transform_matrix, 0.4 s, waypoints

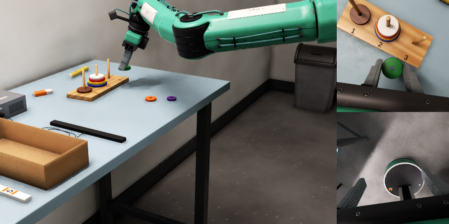R 575 58 316, 0 0 -100, 0 -100 0, 110. L 648 717 82, 15 35 -93, 92 -38 0, 41. Camera -890 984 510, 90 -25 -36, -26 -96 0
right matrix: 1.000 0.000 -0.002 0.575 0.000 -1.000 -0.002 0.058 -0.002 0.002 -1.000 0.316; gripper: 0.110
left matrix: 0.353 0.924 0.145 0.648 0.856 -0.381 0.350 0.717 0.379 0.001 -0.926 0.082; gripper: 0.041

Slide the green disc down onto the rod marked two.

right matrix: 1.000 0.000 -0.001 0.575 0.000 -1.000 -0.001 0.058 -0.001 0.001 -1.000 0.316
left matrix: 0.351 0.924 0.148 0.658 0.853 -0.381 0.356 0.793 0.385 0.002 -0.923 0.114; gripper: 0.030
